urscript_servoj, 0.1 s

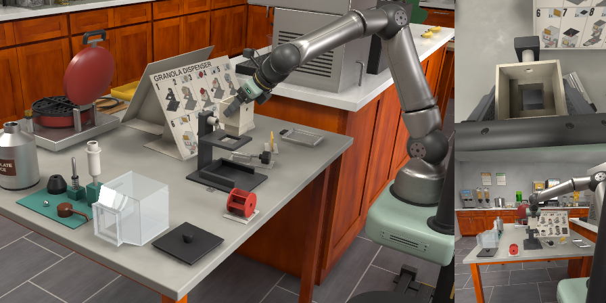R joints 16 25 73 102 -67 59 -99, 533 292 236, 65 -1 -76, 0 -100 1, 79. Torso joints 375. Base. Camera -173 1479 709, 48 -78 -41, -84 -54 4
servoj([0.2854, 0.4320, 1.2679, 1.7804, -1.1764, 1.0340, -1.7282])
rq_move(73)
set_torso([0.375])
set_base([0.000, 0.000, 0.0000])

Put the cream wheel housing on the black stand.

servoj([0.2510, 0.4792, 1.2220, 1.7617, -1.2268, 1.0125, -1.7196])
rq_move(96)
